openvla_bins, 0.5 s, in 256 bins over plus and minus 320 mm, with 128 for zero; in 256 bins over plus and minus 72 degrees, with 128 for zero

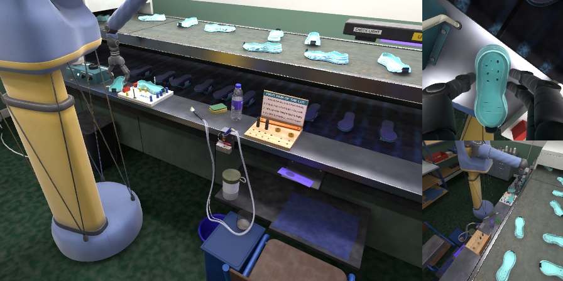R -668 -446 2062, -1 84 55, 100 2 0, 65, tips 0 -46 177, 15 43 178, -15 40 178. Base. Camera 1562, 1 -83 -55

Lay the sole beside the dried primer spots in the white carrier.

128 118 122 128 128 128 76 128 130 128 128 126 128 128 126 128 128 128 128
